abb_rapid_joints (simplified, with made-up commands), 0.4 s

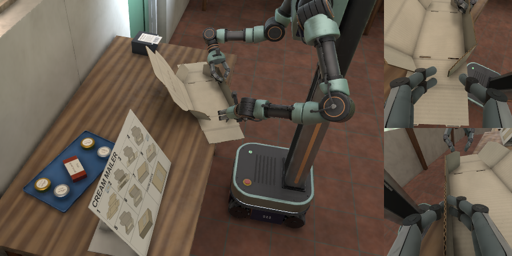R joints 11 -6 70 48 -107 -17, 369 -10 840, -41 76 -50, 90 43 -9, 0, tips 0 -8 144, 12 5 146, -12 6 146. L joints -39 48 115 79 -45 22, 306 254 855, 29 -61 -74, -90 -43 0, 40, tips 0 29 145, 12 -29 147, -12 -28 147. Torso joints 797. Base. Camera 292 1480 1944, 10 -71 -70, -98 -19 5
T_ROB_R: MoveAbsJ [10.6,-6.0,70.0,48.2,-107.3,-16.6], v10, fine, tool0;
T_ROB_R: g_MoveTo 0.0;
T_ROB_R: Set_thumb [0.0,-8.4,144.5];
T_ROB_R: Set_index [11.5,4.7,145.9];
T_ROB_R: Set_middle [-11.5,6.5,145.8];
T_ROB_L: MoveAbsJ [-38.7,47.5,115.3,79.3,-45.5,21.9], v10, fine, tool0;
T_ROB_L: g_MoveTo 40.1;
T_ROB_L: Set_thumb [0.0,28.9,145.4];
T_ROB_L: Set_index [11.5,-28.7,146.9];
T_ROB_L: Set_middle [-11.5,-28.0,146.6];
Set_torso [796.8];
Set_base [0.0,0.0,0.0];

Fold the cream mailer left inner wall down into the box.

T_ROB_R: MoveAbsJ [11.9,-6.2,67.7,47.8,-107.5,-15.5], v30, fine, tool0;
T_ROB_R: Set_thumb [0.0,14.7,130.0];
T_ROB_R: Set_index [11.5,-13.1,135.9];
T_ROB_R: Set_middle [-11.5,-12.6,136.1];
T_ROB_L: MoveAbsJ [-28.6,26.6,113.8,61.6,-61.1,23.7], v300, fine, tool0;
T_ROB_L: Set_thumb [0.0,29.0,145.3];
T_ROB_L: Set_index [11.5,-28.4,146.8];
T_ROB_L: Set_middle [-11.5,-28.1,146.5];
